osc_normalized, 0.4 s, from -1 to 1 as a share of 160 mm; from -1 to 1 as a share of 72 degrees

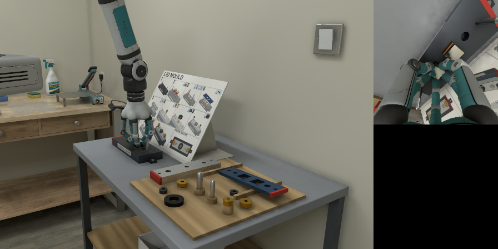R 550 -76 48, 7 2 -100, 73 -68 4, 25, tips 0 -19 146, 22 -6 147, 12 18 147, -12 17 146, -19 -4 146. Base. Camera -347 -787 413, 84 48 -26, 50 -87 1

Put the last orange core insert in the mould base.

[-0.009, -0.023, 0.173, 0.000, 0.004, 0.000, 0.63, 0.000, -0.024, 0.006, 0.029, -0.012, 0.006, 0.015, 0.022, 0.006, -0.018, 0.020, 0.005, -0.019, -0.003, 0.001, 0.000, 0.000, 0.000]
